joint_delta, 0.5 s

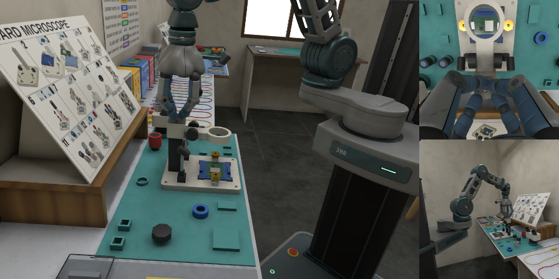R joints 93 -73 28 87 0 65 -21, 452 -314 966, 0 0 -100, 100 1 0, 15, tips 0 -16 157, 8 0 156, 0 18 158, -29 0 158. Torso joints 590. Base. Camera 868 204 1215, -64 -63 -43, -72 69 7

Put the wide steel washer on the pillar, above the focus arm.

R502498508508500484500485t500505498i495500497m500491496r508500497 B500500500
